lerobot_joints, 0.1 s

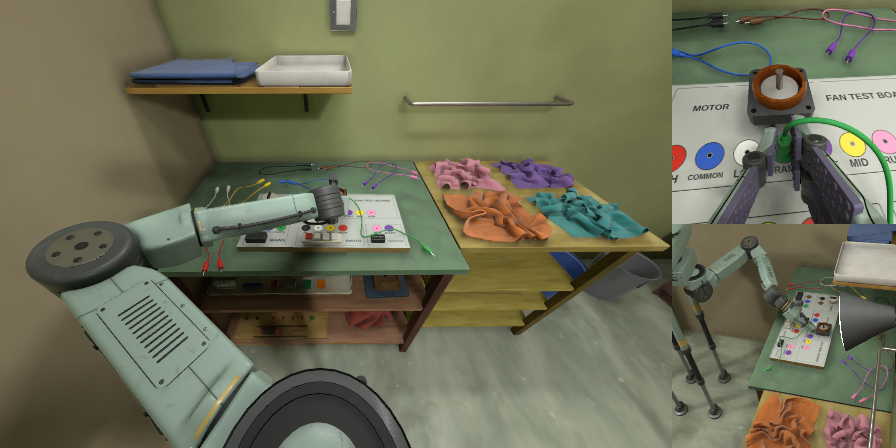R joints -53 102 94 124 -50 -56 106, 795 -121 53, 73 -23 -65, -28 -96 2, 12. Torso joints 557. Base. Camera 235 -15 512, 72 -13 -68, -18 -98 0
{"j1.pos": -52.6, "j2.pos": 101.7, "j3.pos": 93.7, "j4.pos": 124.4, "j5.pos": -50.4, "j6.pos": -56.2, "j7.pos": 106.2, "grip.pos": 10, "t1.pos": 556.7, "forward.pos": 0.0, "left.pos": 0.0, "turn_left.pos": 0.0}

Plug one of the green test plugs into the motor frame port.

{"j1.pos": -51.8, "j2.pos": 100.6, "j3.pos": 95.7, "j4.pos": 123.5, "j5.pos": -49.9, "j6.pos": -55.9, "j7.pos": 106.5, "grip.pos": 6, "t1.pos": 555.6, "forward.pos": 0.0, "left.pos": 0.0, "turn_left.pos": 0.0}
